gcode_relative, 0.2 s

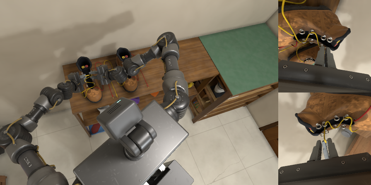R 570 -171 196, 74 42 -52, -65 26 -72, 18. L 599 -130 184, 37 -72 -59, 65 -25 72, 4. Base. Camera 22 92 1196, 24 -36 -90, -69 -72 10

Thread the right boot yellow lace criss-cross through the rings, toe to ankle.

T1 G91 G1 X7.0 Y3.1 Z-5.2
T2 G91 G1 X0.0 Y0.0 Z0.0 A0.0 B0.0 C0.0 S0.5
